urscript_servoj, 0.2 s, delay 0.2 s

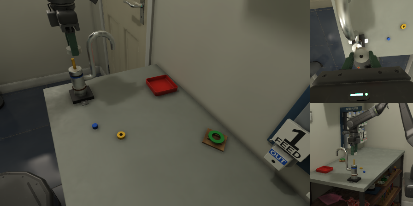R joints 5 32 85 0 62 11, 537 -111 210, 0 0 -100, -29 -96 0, 43. Torso joints 452. Base. Camera 300 -671 481, 58 48 -66, 68 -73 7
servoj([0.0957, 0.5622, 1.4845, -0.0003, 1.0906, 0.1983])
rq_move(155)
set_torso([0.452])
set_base([0.000, 0.000, 0.0000])

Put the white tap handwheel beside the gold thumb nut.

servoj([0.2709, 0.6418, 1.3368, -0.0012, 1.1595, 0.0239])
rq_move(163)
set_base([0.000, 0.000, 0.0001])
